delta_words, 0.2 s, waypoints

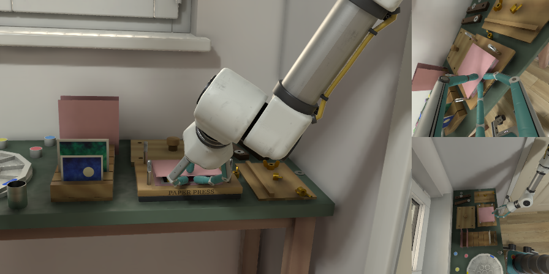R -10 333 811, -17 66 73, 14 75 -64, 13, tips 0 -12 200, 11 7 199, -11 7 199. Base. Camera 380, 2 30 95, 100 -5 0

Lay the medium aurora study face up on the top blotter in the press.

R right 2 up 1 near 9 tipaway 0 open 1i501500500m499500500 B500500500
